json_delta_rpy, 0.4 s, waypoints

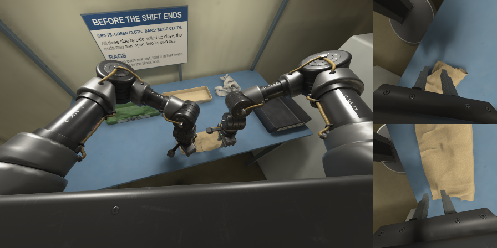R 389 -206 48, 0 0 -100, 98 19 0, 30. L 351 -10 52, 0 0 -100, 85 52 0, 30. Base. Head -3 57. Camera 120 -3 670, 54 -3 -84, -5 -100 0

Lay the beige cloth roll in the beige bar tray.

{"right": {"position": {"x": 14.7, "y": 3.0, "z": 5.0}, "rotation": {"roll": 1.0, "pitch": 0.0, "yaw": 0.0}, "grip": 0.32}, "left": {"position": {"x": 13.2, "y": 8.7, "z": 8.8}, "rotation": {"roll": 0.0, "pitch": 0.0, "yaw": 20.9}, "grip": 0.31}, "base": {"forward": 0.2, "left": 0.0, "turn_left": 0.0}}
